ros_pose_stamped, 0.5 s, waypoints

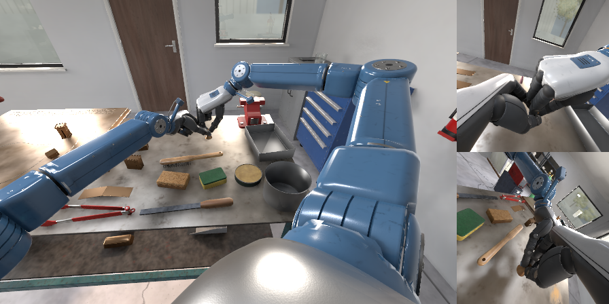R 666 -552 106, 22 3 -98, 49 86 14, 0, tips 22 50 176, 24 76 178, 9 64 89, -14 60 80, -31 59 72. L 669 -545 98, -39 -67 -63, -87 50 0, 0, tips 22 -50 178, 23 -79 178, 9 -64 89, -15 -61 79, -31 -59 72. Camera 115 -71 538, 52 -59 -61, -75 -66 0
right_pose: {position: {x: 0.6658, y: -0.5516, z: 0.1059}, orientation: {x: 0.262, y: 0.959, z: 0.045, w: 0.101}}
right_gripper: {position: 0.0000}
right_thumb: {thumb_x: 0.0217, thumb_y: 0.0499, thumb_z: 0.1764}
right_index: {index_x: 0.0237, index_y: 0.0759, index_z: 0.1785}
right_middle: {middle_x: 0.0090, middle_y: 0.0641, middle_z: 0.0889}
right_ring: {ring_x: -0.0143, ring_y: 0.0597, ring_z: 0.0799}
right_little: {little_x: -0.0311, little_y: 0.0593, little_z: 0.0722}
left_pose: {position: {x: 0.6691, y: -0.5454, z: 0.0984}, orientation: {x: 0.452, y: -0.781, z: 0.216, w: 0.374}}
left_gripper: {position: 0.0000}
left_thumb: {thumb_x: 0.0221, thumb_y: -0.0504, thumb_z: 0.1776}
left_index: {index_x: 0.0228, index_y: -0.0792, index_z: 0.1783}
left_middle: {middle_x: 0.0094, middle_y: -0.0643, middle_z: 0.0889}
left_ring: {ring_x: -0.0145, ring_y: -0.0605, ring_z: 0.0795}
left_little: {little_x: -0.0311, little_y: -0.0594, little_z: 0.0723}

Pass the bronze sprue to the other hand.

right_pose: {position: {x: 0.6660, y: -0.5511, z: 0.1060}, orientation: {x: 0.265, y: 0.958, z: 0.046, w: 0.100}}
right_thumb: {thumb_x: 0.0226, thumb_y: 0.0585, thumb_z: 0.1732}
right_index: {index_x: 0.0254, index_y: 0.0651, index_z: 0.1749}
right_middle: {middle_x: 0.0090, middle_y: 0.0635, middle_z: 0.0891}
right_ring: {ring_x: -0.0145, ring_y: 0.0607, ring_z: 0.0794}
right_little: {little_x: -0.0303, little_y: 0.0590, little_z: 0.0725}
left_pose: {position: {x: 0.6715, y: -0.5415, z: 0.0987}, orientation: {x: 0.452, y: -0.781, z: 0.215, w: 0.374}}
left_gripper: {position: 0.0055}
left_thumb: {thumb_x: 0.0220, thumb_y: -0.0457, thumb_z: 0.1771}
left_index: {index_x: 0.0224, index_y: -0.0852, index_z: 0.1778}
left_middle: {middle_x: 0.0094, middle_y: -0.0632, middle_z: 0.0909}
left_ring: {ring_x: -0.0148, ring_y: -0.0606, ring_z: 0.0795}
left_little: {little_x: -0.0304, little_y: -0.0590, little_z: 0.0729}
